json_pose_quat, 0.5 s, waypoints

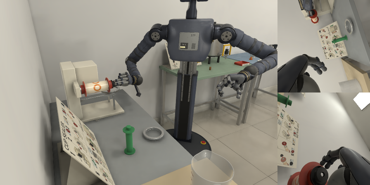R 486 -386 239, 68 -73 0, 63 58 52, 46, tips 15 16 124, 24 77 125, 6 77 125, -10 40 66, -21 39 59. L 498 240 246, 94 -3 -35, -2 99 -12, 58, tips 15 -10 124, 24 -83 125, 7 -83 125, -10 -40 66, -21 -39 59. Base. Camera 1432 78 634, -87 -29 -40, -31 95 -2
{"right": {"position": [0.486, -0.386, 0.239], "rotation": [0.699, 0.449, 0.547, -0.097], "gripper": 0.046, "thumb": [0.015, 0.016, 0.124], "index": [0.024, 0.077, 0.125], "middle": [0.006, 0.077, 0.125], "ring": [-0.010, 0.040, 0.066], "little": [-0.021, 0.039, 0.059]}, "left": {"position": [0.498, 0.240, 0.246], "rotation": [0.567, -0.042, 0.821, -0.046], "gripper": 0.058, "thumb": [0.015, -0.010, 0.124], "index": [0.024, -0.083, 0.125], "middle": [0.007, -0.083, 0.125], "ring": [-0.010, -0.040, 0.066], "little": [-0.021, -0.039, 0.059]}, "base": [0.000, 0.000, 0.000]}

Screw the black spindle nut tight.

{"right": {"position": [0.487, -0.385, 0.241], "rotation": [0.567, 0.131, 0.696, -0.421], "middle": [0.006, 0.078, 0.125]}, "left": {"gripper": 0.059, "ring": [-0.010, -0.040, 0.065], "little": [-0.022, -0.039, 0.060]}}
